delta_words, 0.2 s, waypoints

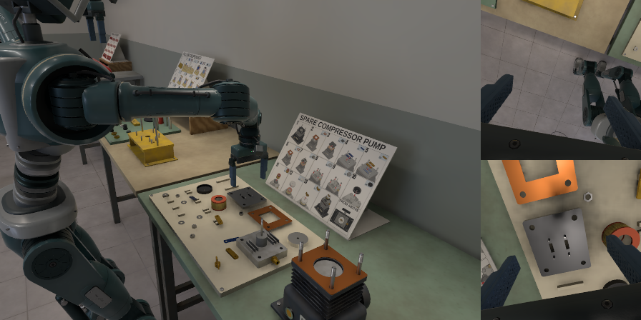R 28 509 1009, -1 100 -1, -86 -1 -52, 105. L -516 93 1309, 0 100 0, 60 0 -80, 110. Base. Camera 605, 0 40 92, 100 0 0

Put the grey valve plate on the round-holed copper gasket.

R left 7 down 7 away 21 tipaway 0 L right 0 B500500500
